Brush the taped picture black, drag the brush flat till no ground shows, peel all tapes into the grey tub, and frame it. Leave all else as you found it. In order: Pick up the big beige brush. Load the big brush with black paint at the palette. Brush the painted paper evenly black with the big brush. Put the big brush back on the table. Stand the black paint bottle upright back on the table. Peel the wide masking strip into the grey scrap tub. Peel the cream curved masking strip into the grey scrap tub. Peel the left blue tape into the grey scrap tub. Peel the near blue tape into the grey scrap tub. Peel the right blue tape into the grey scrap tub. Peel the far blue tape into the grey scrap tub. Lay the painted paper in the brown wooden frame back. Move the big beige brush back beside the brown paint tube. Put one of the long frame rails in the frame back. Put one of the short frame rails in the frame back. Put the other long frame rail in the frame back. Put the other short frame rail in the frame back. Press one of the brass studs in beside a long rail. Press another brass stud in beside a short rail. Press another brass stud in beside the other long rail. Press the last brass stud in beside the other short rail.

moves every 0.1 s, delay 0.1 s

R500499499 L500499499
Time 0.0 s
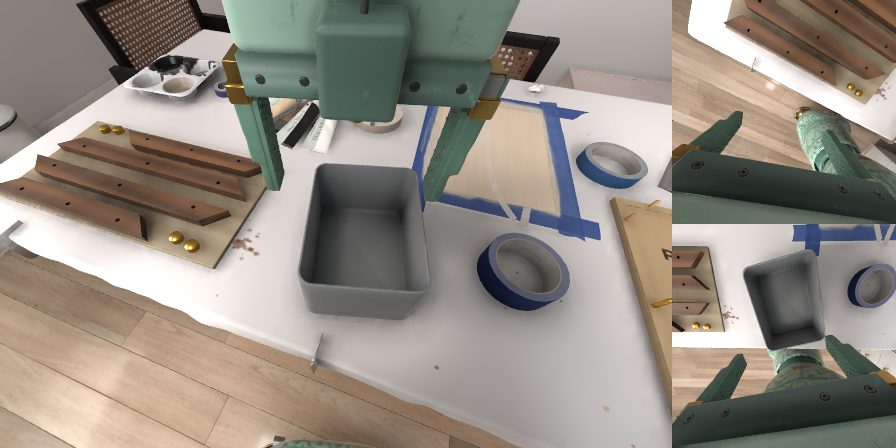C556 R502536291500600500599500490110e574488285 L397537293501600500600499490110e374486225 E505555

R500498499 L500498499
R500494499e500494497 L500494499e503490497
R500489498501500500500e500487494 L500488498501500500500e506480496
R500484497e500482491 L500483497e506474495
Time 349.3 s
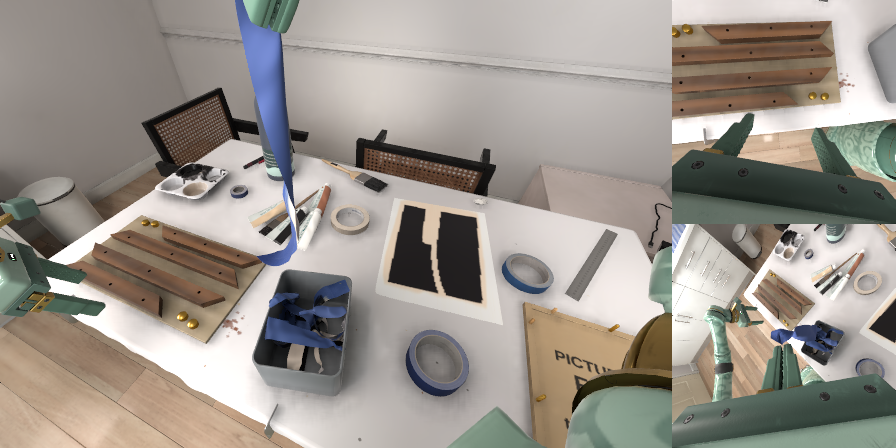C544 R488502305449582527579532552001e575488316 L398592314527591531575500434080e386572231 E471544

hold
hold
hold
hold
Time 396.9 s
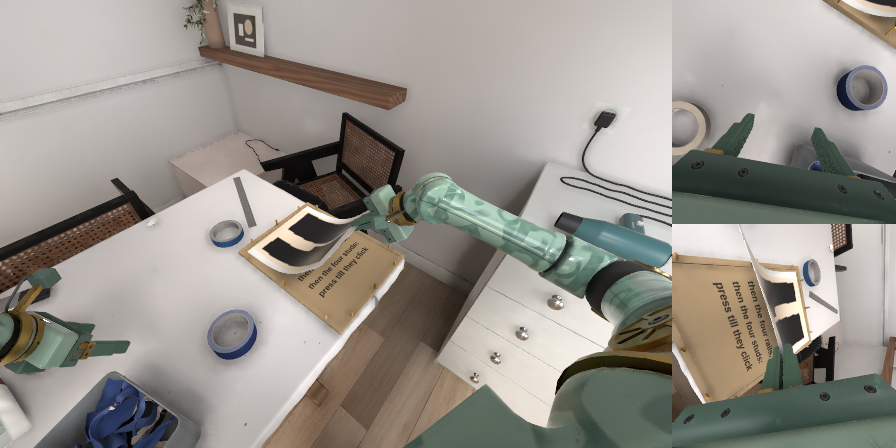C544 R512611368438568539447427543002e602579302 L392620308515591540593500464080e379573214 E471544

R516535488506501507500
R515535488507500509500
R513532490508500510500
R509525493507501508500
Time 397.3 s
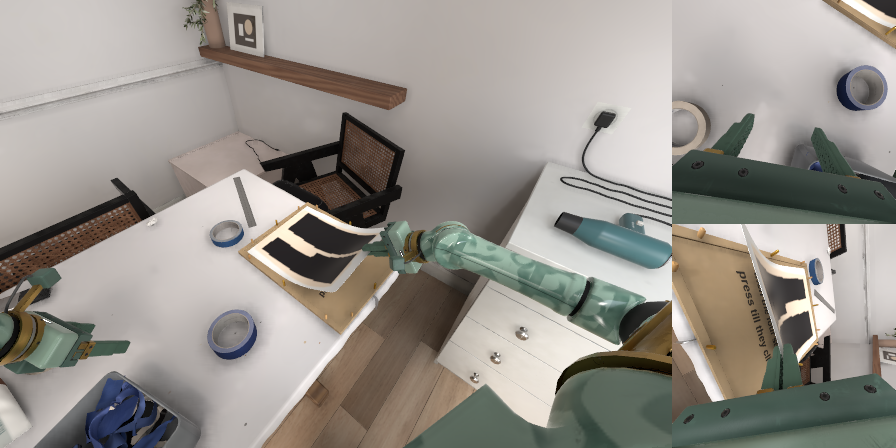C544 R518627363431557545456418536002e608583289 L392620308515591540593500464080e379573214 E471544

R505515495506500506500e504496500
R504512497505500505500e503495503
R505512499504501505500e496509491
R504513499506501507500e480538463
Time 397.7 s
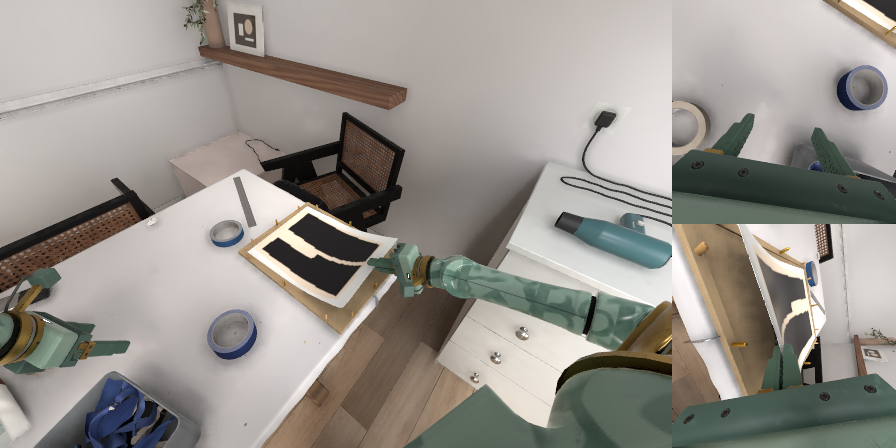C544 R521636360425545549465411529002e610581287 L393620308515591540593500464080e379573214 E471544

R504514498509500509500e460556445
R505514497509501510500e449552448
R503509497506501506500e465529470
Re487509490
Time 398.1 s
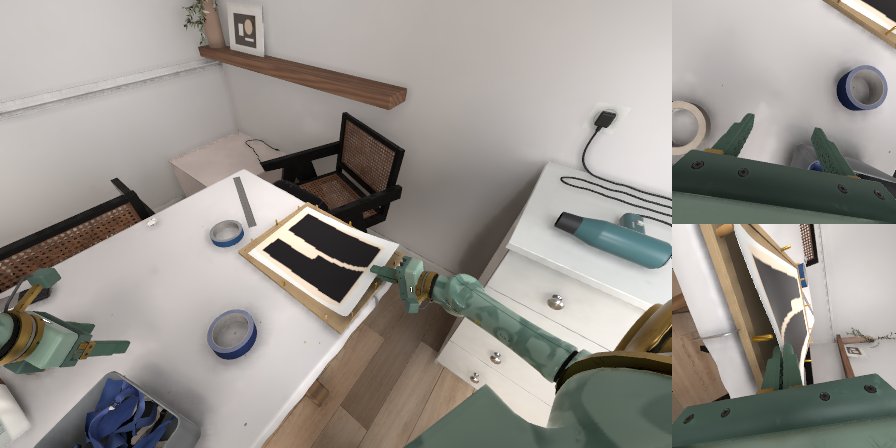C544 R523642359421530553477405519002e595601268 L393620308515591540593500464080e379573214 E471544

R500499500
hold
hold
hold
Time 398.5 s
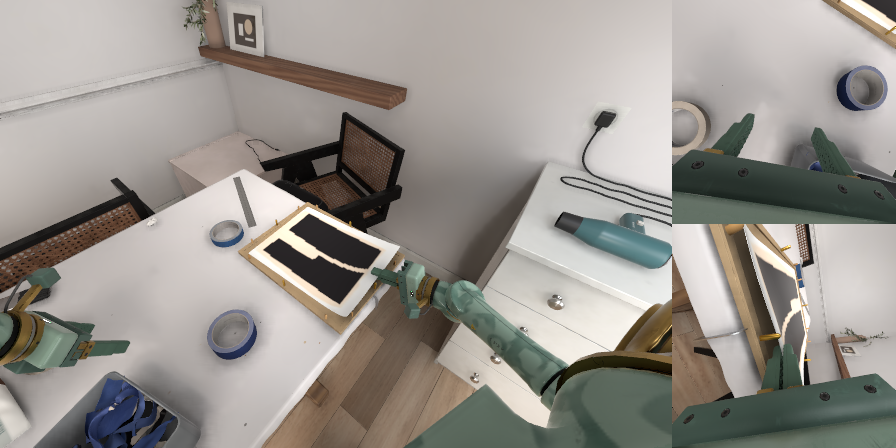C544 R523643359421528554478404517002e591603266 L392620308515591540593500464080e379573214 E471544

hold
R501499500
hold
hold
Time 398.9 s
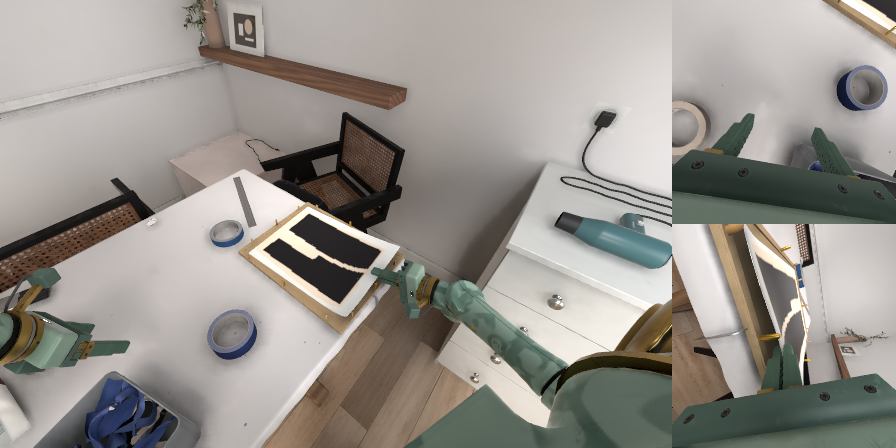C544 R523642359421528554478404517002e592603266 L393620308515591540593500464080e379573214 E471544

R497499499500502501500
R494499498500503501500e493504494
R493500498500503500500e491505493
R494500498500503500500e492505493
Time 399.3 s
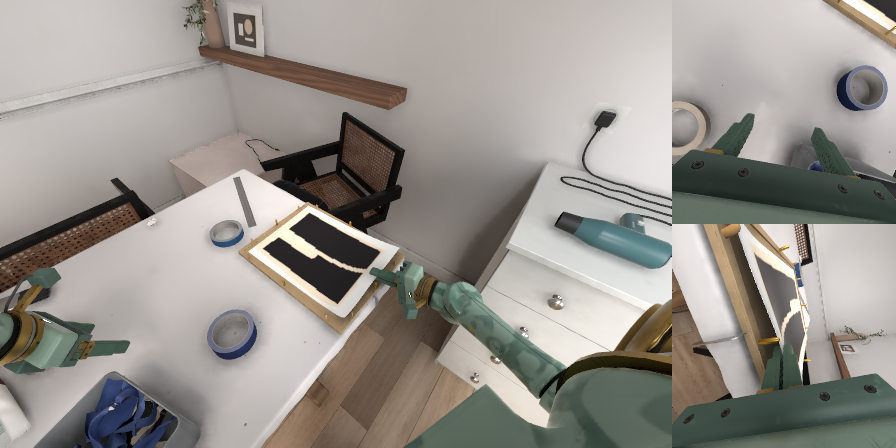C544 R522642358422527556479404518002e590603264 L392620308515591540593500464080e379573214 E471544

R496499499e495503496
hold
hold
hold
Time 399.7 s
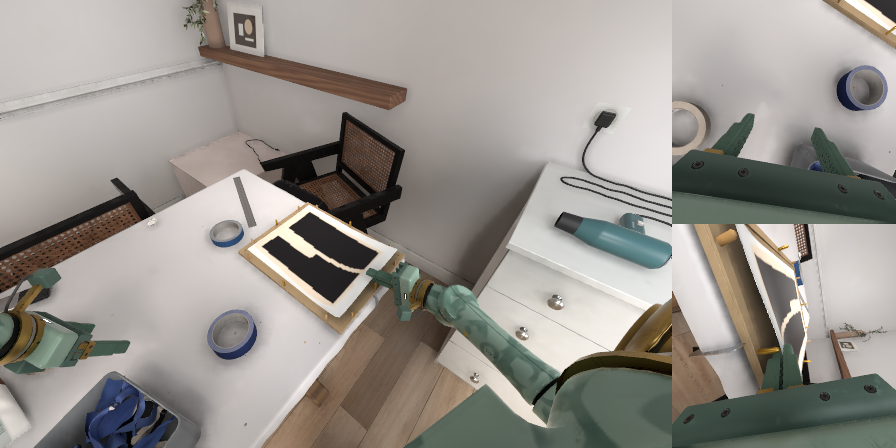C544 R520642358423527558480404518002e588605263 L393620308515591540593500464080e379573214 E471544

hold
R499500497
R498500495e496502495
Re496503495
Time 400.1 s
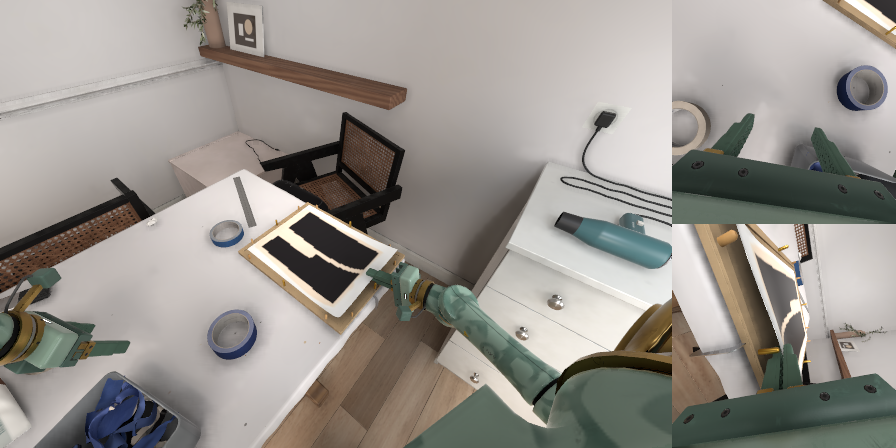C544 R520642357423527558480404518002e588605262 L392620308515591540593500464080e379573214 E471544

hold
hold
hold
R500499499500498500500e497501501
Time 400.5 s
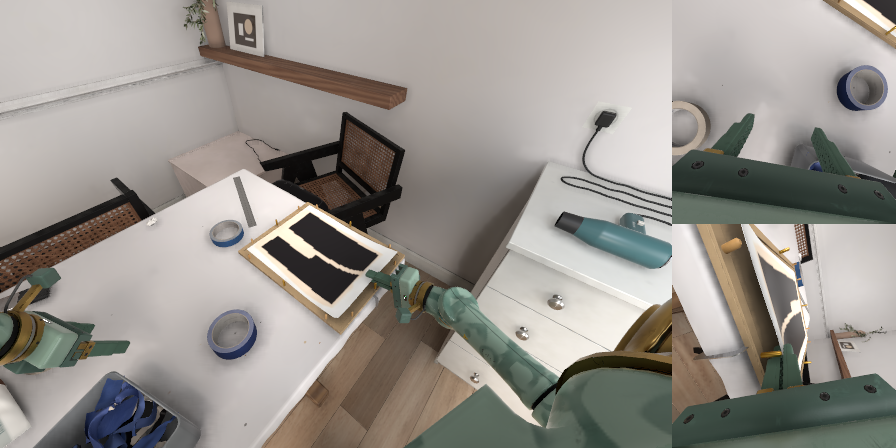C544 R520642357423527558480404518002e587605261 L393620308515591540593500464080e379573214 E471544

R499499499500497500500e496501501
Re497501501
hold
hold
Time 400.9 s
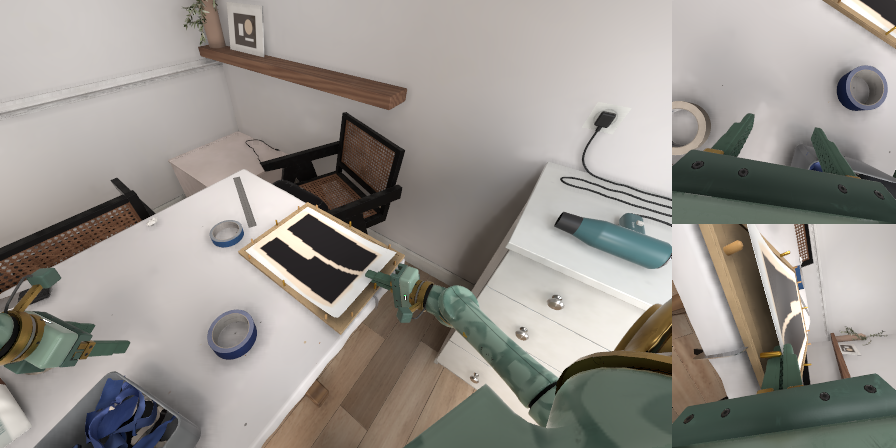C544 R519642357422527556479404518002e586606261 L392620308515591540593500464080e379573214 E471544

hold
hold
R500496501500500500518
R500492501
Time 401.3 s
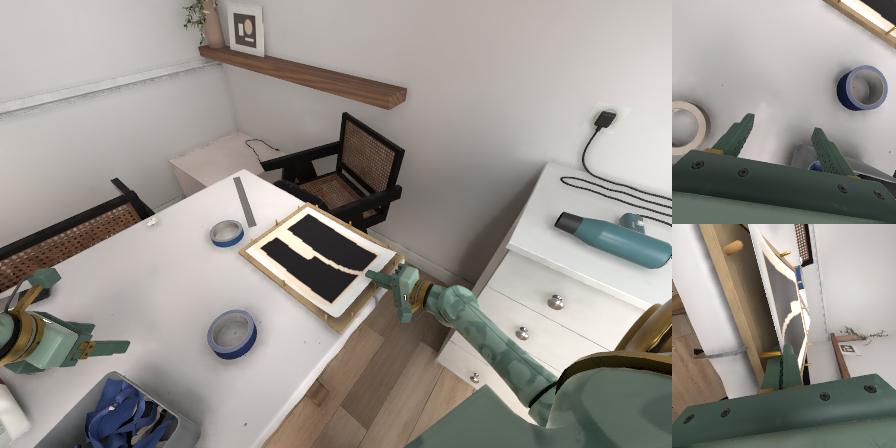C544 R519642357422527556479404518002e586606261 L392620308515591540593500464080e379573214 E471544

R505494496
R510497491e501500488
R512498489e497502484
R512498489
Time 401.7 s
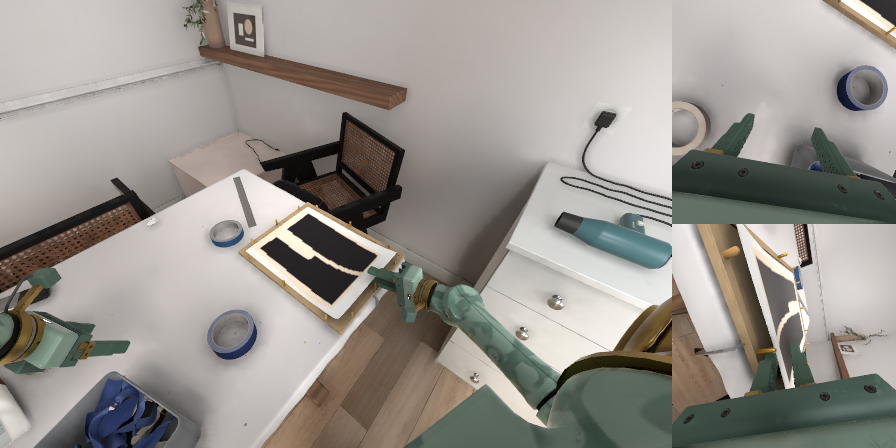C544 R522640355422528556479404518020e588605259 L392620308515591540593500464080e379573214 E471544

R513500490
R512500491
R507499494
hold
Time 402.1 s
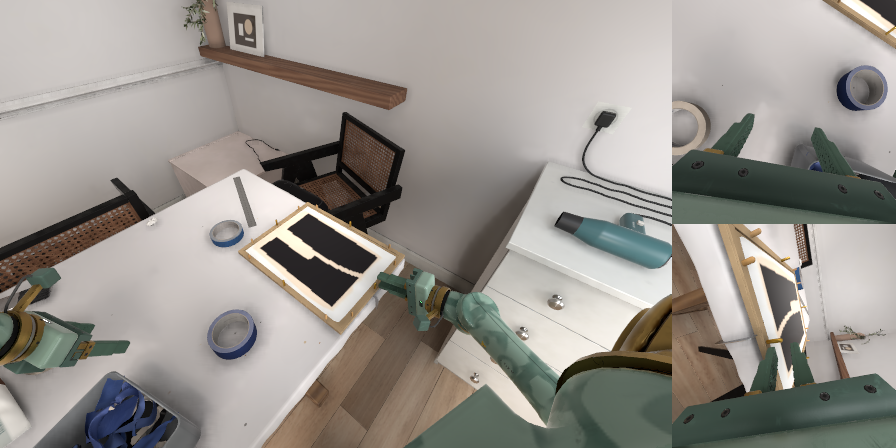C544 R527640350422528556479404518020e589604253 L392620308515591540593500464080e379573214 E471544

hold
hold
R505483496 L500494500
R510468493499501500513 L500488500
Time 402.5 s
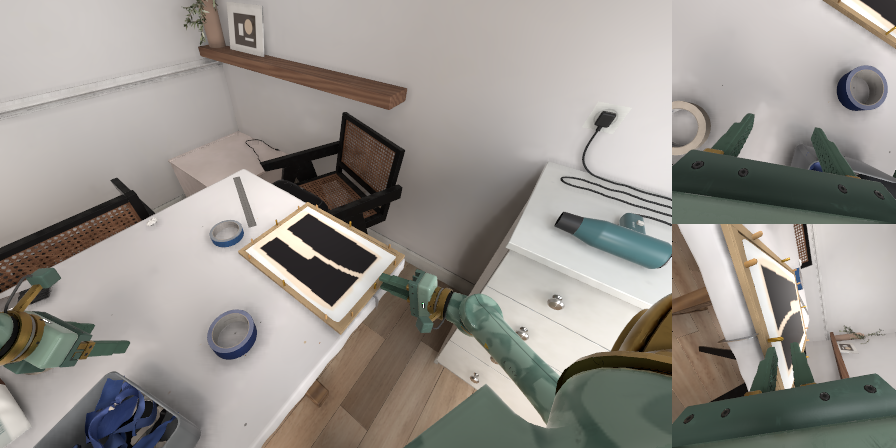C544 R528639350422528556479404518020e589604253 L393620308515591540593500464080e379573214 E471544

R513472496492507500500 L500486499
R515483502485513500521 L500488499
R515486505483516502500e519485500 L500489500
R515485505483517503500e492504487 L500488501
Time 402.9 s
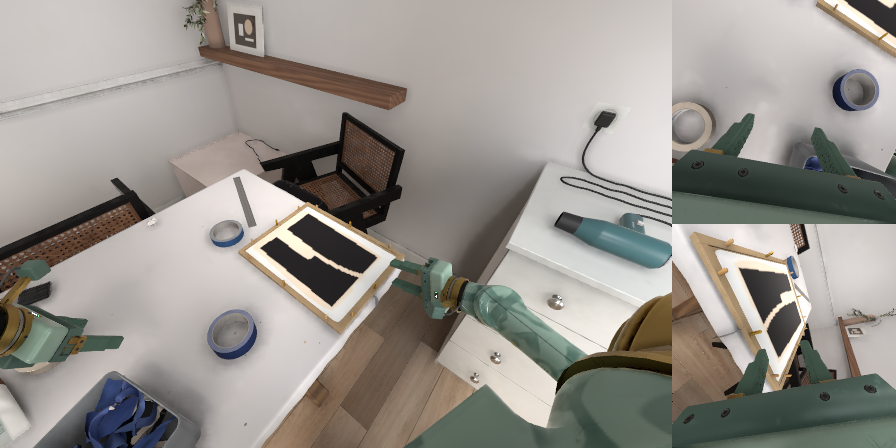C544 R534628349430537561482408535045e603594253 L392614308515591540594500465080e378571214 E471544

R517485505482519503512e479514485 L500488500
R520486506481521503500e477516491 L500487500
R521486507480522504512e479515499 L500487500
R520485507480523504500e483512508 L500486500
